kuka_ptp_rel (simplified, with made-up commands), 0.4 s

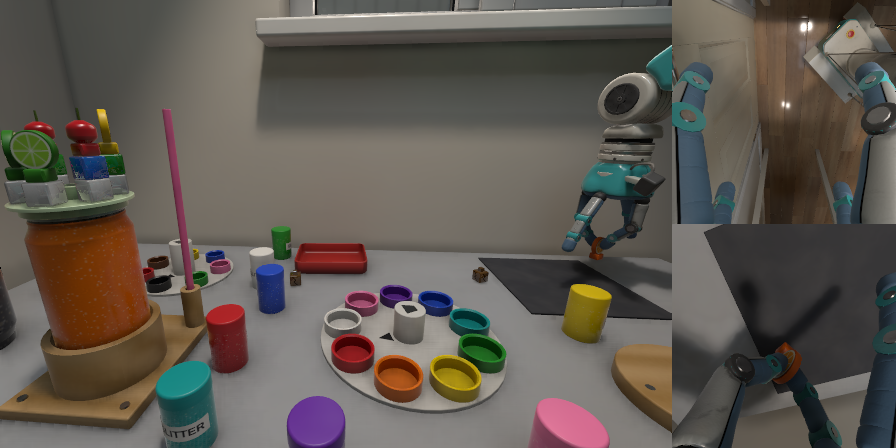R joints 58 123 -97 96 118 -54 -7, 207 -695 72, 1 0 -100, 95 -33 1, 0, tips 0 -5 122, 85 0 117, 0 8 122, -84 0 118. L joints 96 71 -52 107 -64 113 -25, 388 266 340, 0 0 -100, 0 -100 0, 126, tips 0 73 123, 73 0 123, 0 -73 123, -73 0 123. Torso joints 396. Base. Head -42 16. Camera 146 -63 235, 71 -64 -28, -67 -74 0

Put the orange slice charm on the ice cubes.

R: PTP_REL {A1 4.41, A2 3.96, A3 11.06, A4 11.07, A5 -5.54, A6 -11.33, A7 16.52}
R: SET_index({index_x -6.4, index_y 0.0, index_z 2.2})
R: SET_ring({ring_x 5.0, ring_y 0.0, ring_z 2.1})
L: PTP_REL {A1 0.13, A2 -0.05, A3 0.02, A4 -0.12, A5 0.06, A6 0.11, A7 0.01}
SET_torso({t1 -0.9})
